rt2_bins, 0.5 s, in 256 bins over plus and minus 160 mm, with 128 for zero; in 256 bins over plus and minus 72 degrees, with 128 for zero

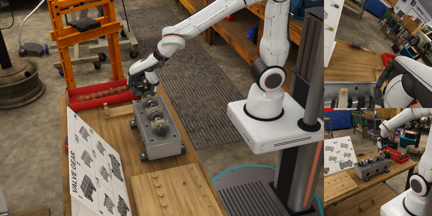R 560 -99 154, -1 1 -100, 84 -54 -1, 0, tips 24 54 155, 26 78 157, 9 64 90, -15 61 80, -32 60 73. Base. Camera 758 1172 958, -17 -81 -56, -97 24 -5

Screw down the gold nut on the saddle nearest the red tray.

0 126 131 127 128 128 58 255 128 128 128 128 128 128 128 128 128 128 128 128 128 128 128 128 128 128
